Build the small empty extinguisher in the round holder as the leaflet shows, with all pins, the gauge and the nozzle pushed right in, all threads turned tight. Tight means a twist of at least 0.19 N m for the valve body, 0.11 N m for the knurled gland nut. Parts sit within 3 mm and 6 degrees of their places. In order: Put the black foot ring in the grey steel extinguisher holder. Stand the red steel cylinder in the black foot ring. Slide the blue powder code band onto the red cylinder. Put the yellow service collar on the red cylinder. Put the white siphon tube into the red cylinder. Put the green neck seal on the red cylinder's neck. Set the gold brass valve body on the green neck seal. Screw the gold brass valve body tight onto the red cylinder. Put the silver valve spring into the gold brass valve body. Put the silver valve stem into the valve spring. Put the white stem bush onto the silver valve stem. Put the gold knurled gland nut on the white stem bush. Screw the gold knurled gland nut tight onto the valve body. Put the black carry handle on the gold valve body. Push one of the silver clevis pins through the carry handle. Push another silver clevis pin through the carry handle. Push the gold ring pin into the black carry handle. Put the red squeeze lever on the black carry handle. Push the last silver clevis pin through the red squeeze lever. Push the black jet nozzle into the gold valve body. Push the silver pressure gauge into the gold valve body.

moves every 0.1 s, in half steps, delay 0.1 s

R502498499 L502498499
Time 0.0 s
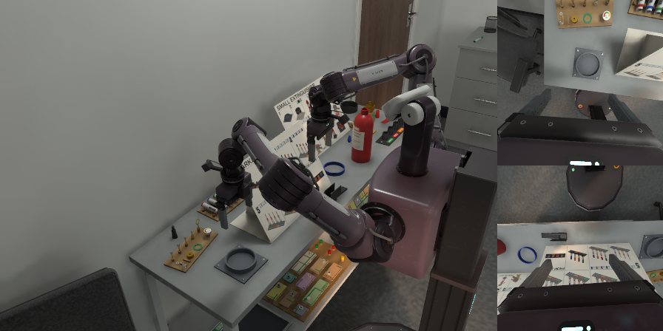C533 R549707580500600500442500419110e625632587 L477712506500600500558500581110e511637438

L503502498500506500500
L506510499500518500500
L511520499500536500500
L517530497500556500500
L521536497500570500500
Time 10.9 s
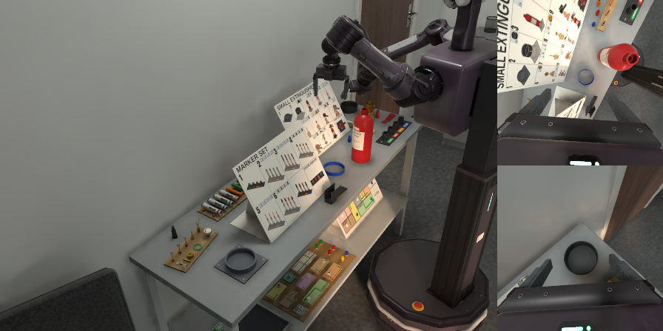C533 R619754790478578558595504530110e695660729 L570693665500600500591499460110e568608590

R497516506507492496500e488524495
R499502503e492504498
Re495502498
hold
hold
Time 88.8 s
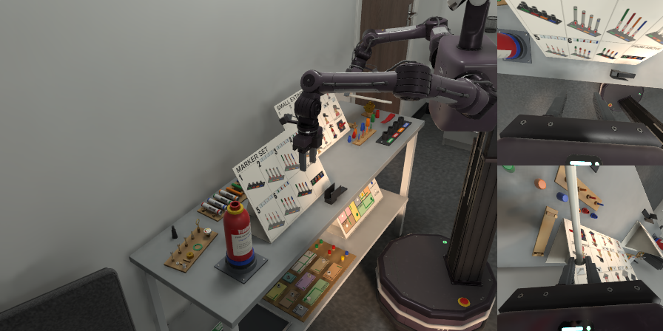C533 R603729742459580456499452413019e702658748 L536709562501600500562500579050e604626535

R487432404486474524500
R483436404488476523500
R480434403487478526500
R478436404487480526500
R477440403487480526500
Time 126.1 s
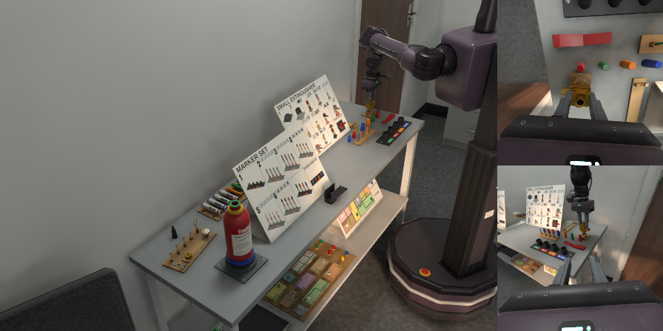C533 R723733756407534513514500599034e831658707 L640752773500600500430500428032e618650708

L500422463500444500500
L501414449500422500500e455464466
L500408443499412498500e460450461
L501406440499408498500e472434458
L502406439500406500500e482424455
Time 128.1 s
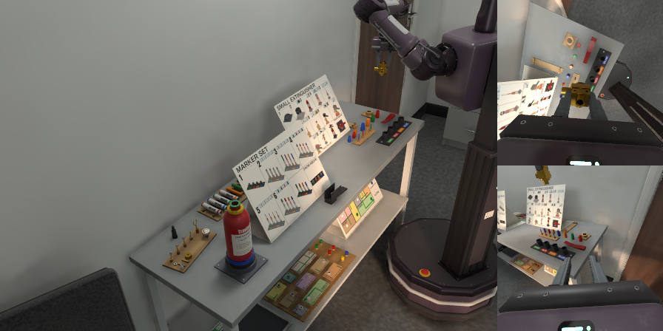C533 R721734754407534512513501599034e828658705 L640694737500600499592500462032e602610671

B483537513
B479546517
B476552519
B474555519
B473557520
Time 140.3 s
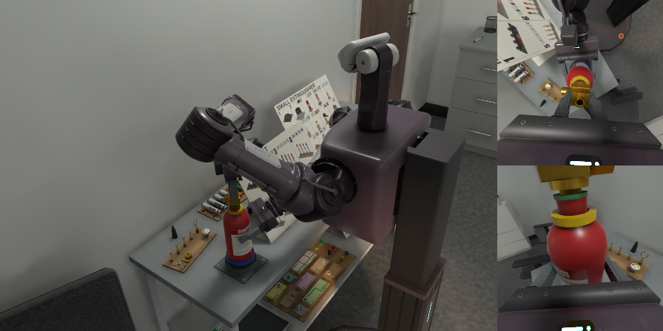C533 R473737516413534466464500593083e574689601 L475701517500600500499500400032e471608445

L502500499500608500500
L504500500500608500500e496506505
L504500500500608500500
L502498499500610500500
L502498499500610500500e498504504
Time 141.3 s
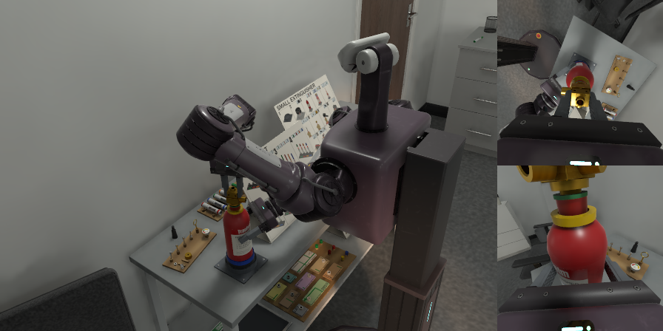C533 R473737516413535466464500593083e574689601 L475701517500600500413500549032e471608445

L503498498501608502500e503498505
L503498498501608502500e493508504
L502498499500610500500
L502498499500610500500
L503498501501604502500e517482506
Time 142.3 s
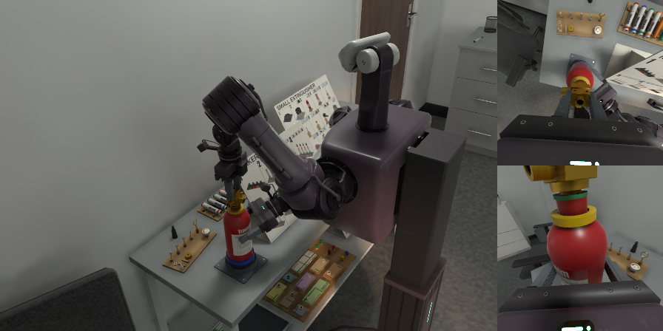C533 R473737516413534466464500593083e574689601 L476701517500600501548500588032e487594448

hold
hold
R502498499501500502500 L503500498501500502518
hold
hold
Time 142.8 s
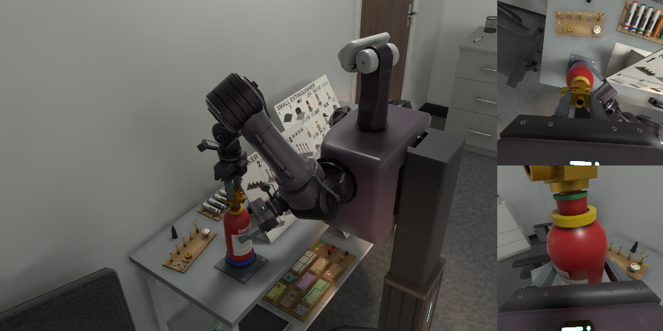C533 R473737516413535466464500593083e574689601 L476701517500600501549500587032e488593448

hold
hold
L502498499
L502498499500494500500
L502498499500474500500e474518499
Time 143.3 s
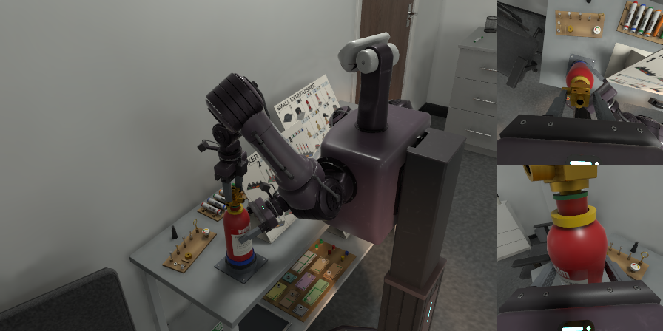C533 R473737516413535466464500593083e574689601 L476701517500600501549500587050e488593448

L502498499500448500500e444540490
R502500499 L501500502500418500500e421566490
L502500499500398500500e425570494
L501500497500390500500
L502498499500388500500
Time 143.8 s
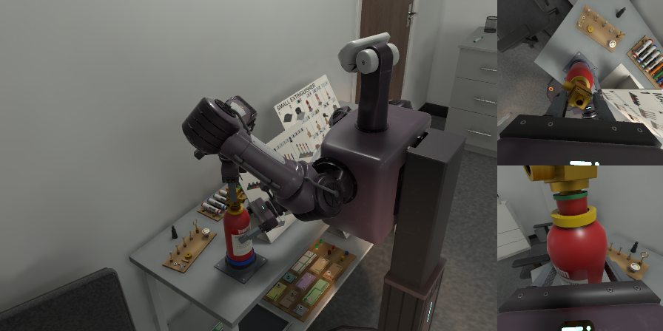C533 R473737516413535466464500593083e574689601 L475701517500600500492499600050e474606445

L503498501500388500500
L503498501500388500500
L502500499500388500500e490512503
L502500499500388500500e498502504
L502498499501388502500
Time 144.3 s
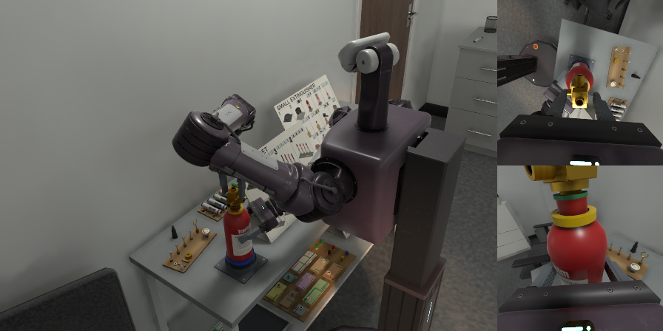C533 R473737516413535466464500593083e574689601 L475701517500600500405500531050e469611445

L502498499501388502500e492510502
L502500499502388499500
L502498499502388499500
L502498499500388500500e493510504
L503500498500388500500e505492504
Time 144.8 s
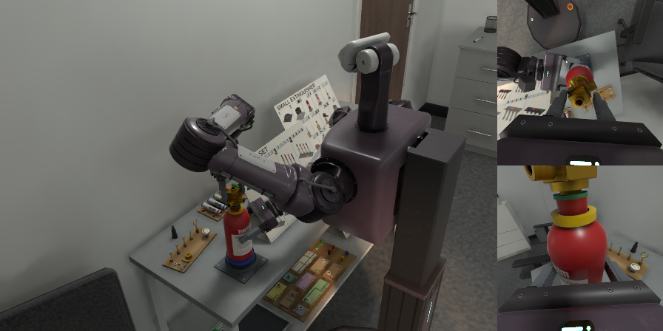C533 R473737516413534466464500593083e574689601 L475701517500600500420500439050e467614444

L503498498500388500500
L503498498500388500500e497504502
L502500499502388499500e501498502
L502498499502388499500e505494502
L503498498500388500500
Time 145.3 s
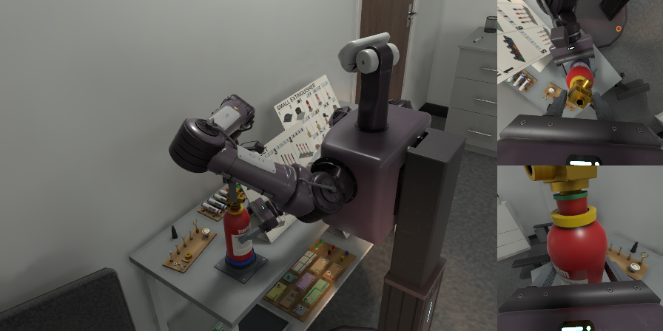C533 R473737516413534466464500593083e574689601 L475701517500600501515501401050e467614444

L503500498500394500500e493510504
L502500499500414500500
L502498499500440500500e501498502
L503498501502468499500
hold
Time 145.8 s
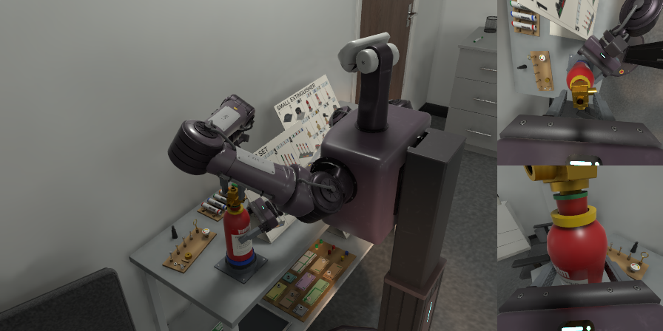C533 R473737516413534466464500593083e574689601 L475701517500600501586501450050e467614443

hold
L502500499498502501460
L502500499498502501460
L502498499500500500460
hold
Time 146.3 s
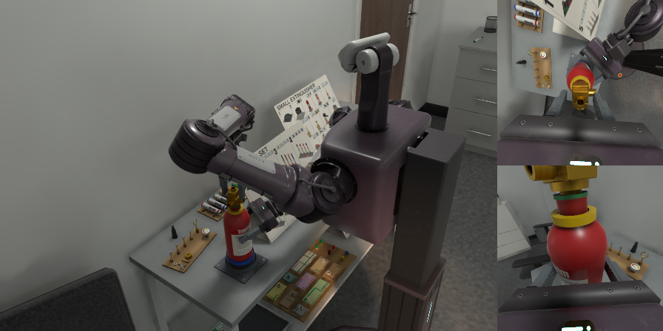C533 R473737516413534466464500593083e574689601 L475701517500600501587501451050e467614444

L502498499500500500463
hold
hold
L502498499500514500500
L502498499500536500500
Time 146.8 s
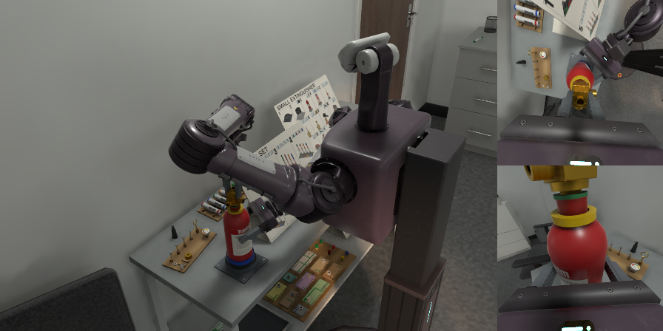C533 R473737516413534466464500593083e574689601 L475701517500600501586500450026e467614444

L502498499500566500500e506488503
L502498499500592500500
L502498499500604500500e511486503
L502498499500608500500
L503498498500610500500
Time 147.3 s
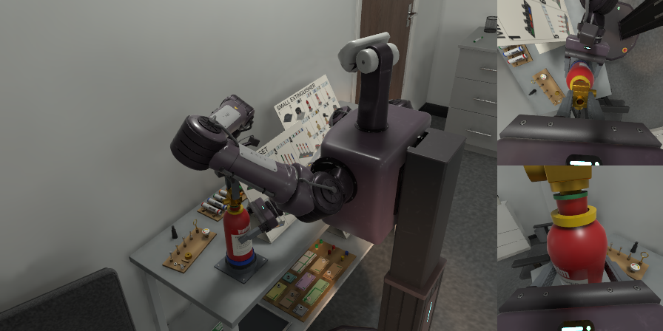C533 R473737516413534466464500593083e574689601 L475701517501600501528500404026e469611444

L503500498500610500500e511482507
L502500499500608500500
L502498499500608500500
L502498499498610501500e500502509
L503500498498610501500
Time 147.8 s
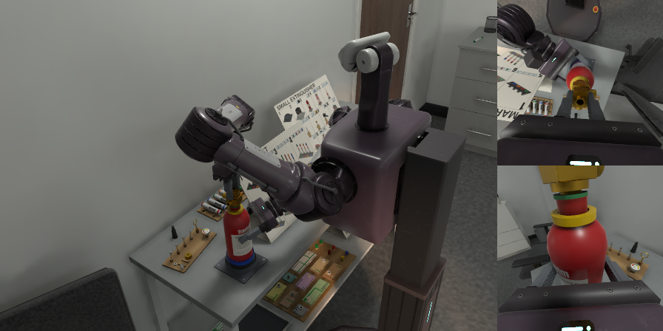C533 R473737516413534466464500593083e574689601 L475701517501600500431500428026e471608445

L503498498498608501500
L502498499498610501500e499498510
L501500497497610499500
L501500497497608499500
L502498496498608501500e499502507
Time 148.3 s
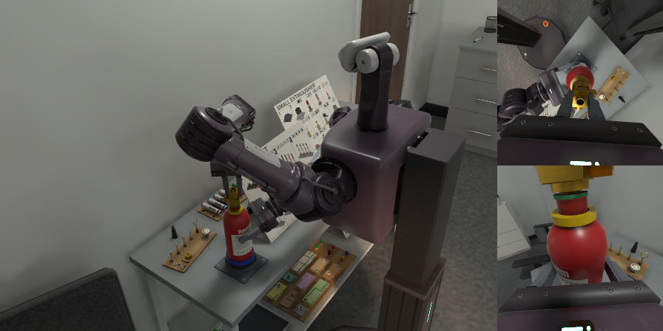C533 R473737516413534466464500593083e574689601 L475701517500600500401500513026e471608445

L502498496498610501500
L501500497498610501500
L501500497498608501500e498500508
L501498497498608501500
L501500497498610501500
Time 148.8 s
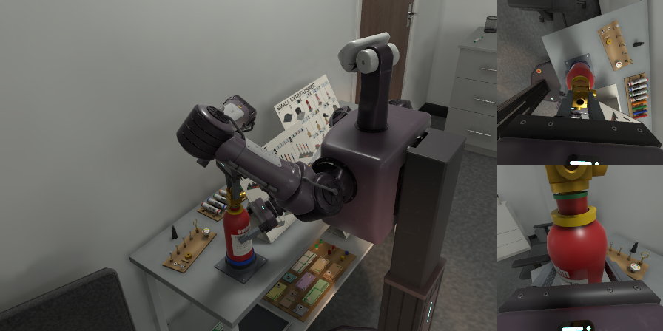C533 R473737516412534466464500593083e574689601 L476701517499600500471500596026e471608445

L502498499498596501500
L502498499499572503500
L502498499498544501500
L500498500498518501500
hold
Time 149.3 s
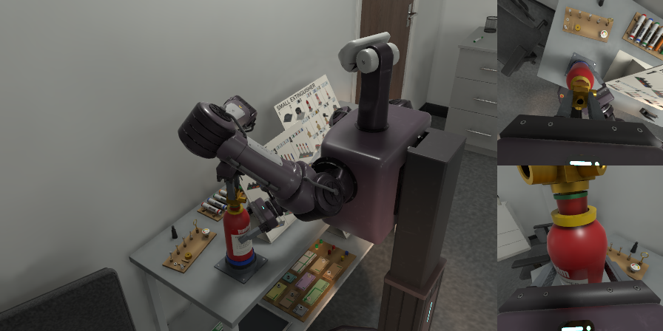C533 R473737516412534466464500593083e574689601 L476701517499600500536500593026e473606445

hold
L501498497499500503524
hold
hold
hold
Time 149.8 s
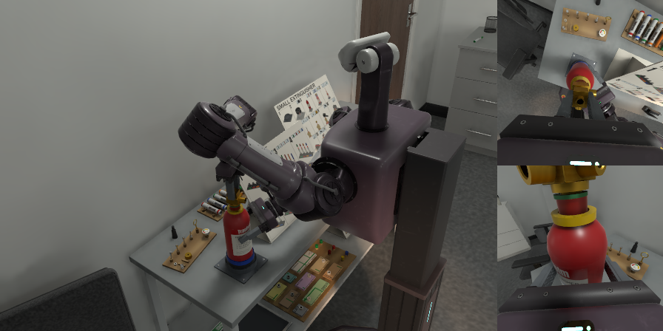C533 R473737516412534466464500593083e574689601 L476701517499600500538500593026e473606445

hold
hold
hold
L503500501500484500500
L503500501500462500500
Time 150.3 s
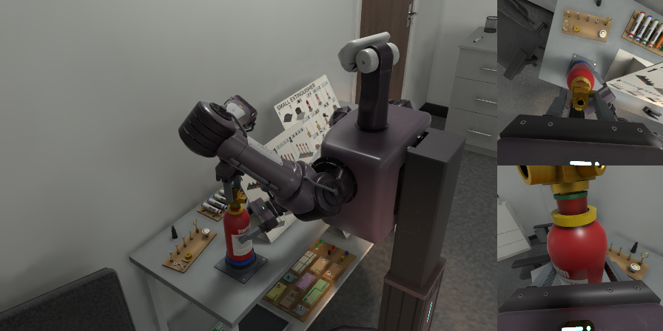C533 R473737516412534466464500593083e574689601 L475701517499600500536501593050e473606445

L502498499500434500500
L502498499500406500500e492510502
L502500499500392500500
L503500498500388500500
L502498499501388502500
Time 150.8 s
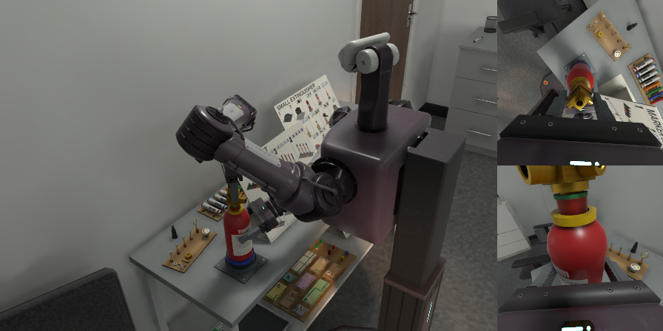C533 R473737516412534466464500593083e574689601 L475701517499600499469501595050e471608446

L502498499501388502500e490512503
L503498501500388500500
L503498501500388500500
L502500499500388500500e488514500
L501500497501388502500
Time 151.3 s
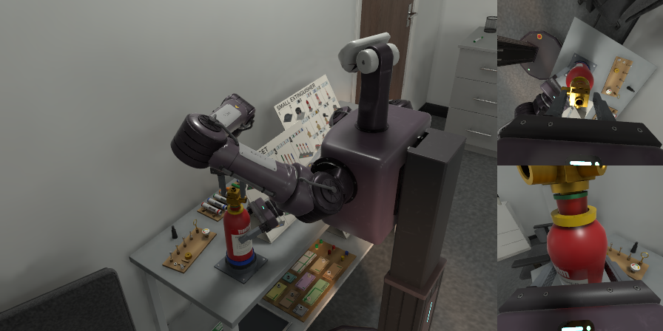C533 R473737516412534466464500593083e574689601 L475701517500600499400501508050e467614445

L503500498501388502500e502496499
L503498498500388500500
L502498499500388500500e496506500
L502500499500388500500e500502500
L503498501500388500500e504494500
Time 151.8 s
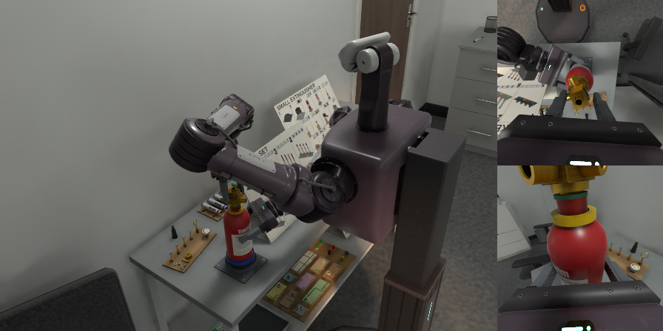C533 R473737516412534466464500593083e574689601 L475701517501600499437500423050e466614445

L502498499500388500500
L503500498501388502500e494510501
L503500498500388500500e503496501
L502498499500388500500e505492504
L502498499500388500500
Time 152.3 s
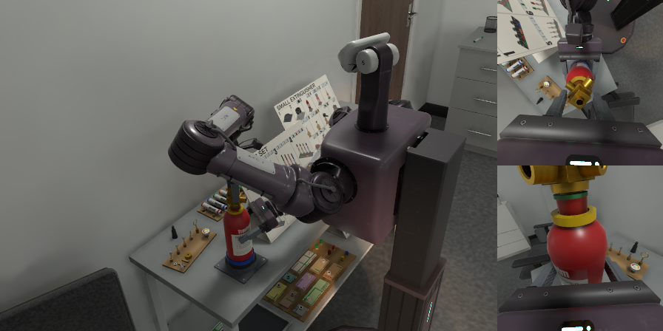C533 R473737516413534466464500593083e574689601 L475701517501600501537501407050e467614444

L504500500500402500500
L502498499500426500500e500500504
L502498499500456500500
L503498501500482500500
hold
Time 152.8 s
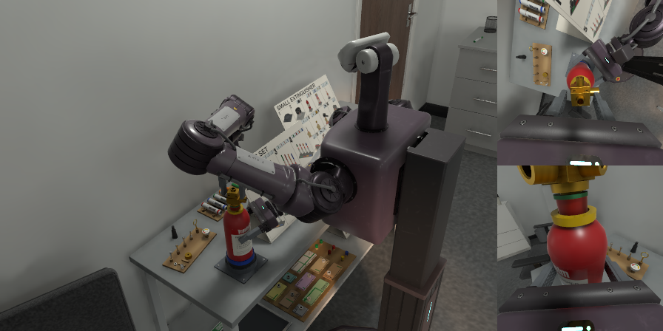C533 R473737516412534466464500593083e574689601 L475701517500600501592500461050e466615443

L502500499
L502500499500500500460
L502498499500500500460
L502498499500500500460
hold
hold
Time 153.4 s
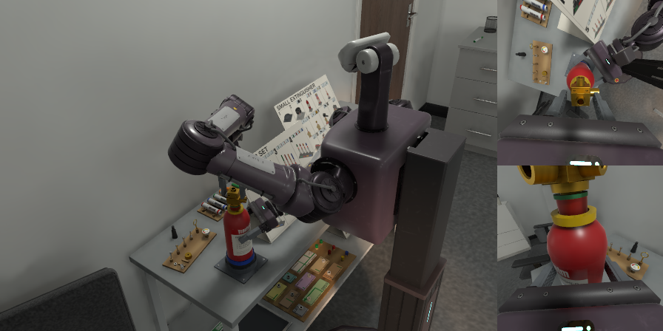C533 R473737516412534466464500593083e574689601 L475701517500600501593500463041e466615444

L503500498500500500460
hold
L502500499500516500500e505492504
L502500499500538500500
L502500499500566500500
